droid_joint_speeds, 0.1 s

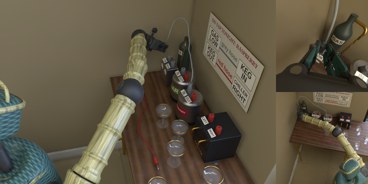R joints 116 -3 49 43 -91 -55 73, 1139 20 246, 78 -23 -58, -33 -94 -6, 21. Torso joints 443. Base. Camera -120 -683 1139, 61 43 -66, 58 -82 0

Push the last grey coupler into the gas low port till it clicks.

[-0.10, -0.02, -0.10, -0.14, -0.20, 0.15, -0.09, 1.00, 0.003, 0.000, 0.000, 0.00]
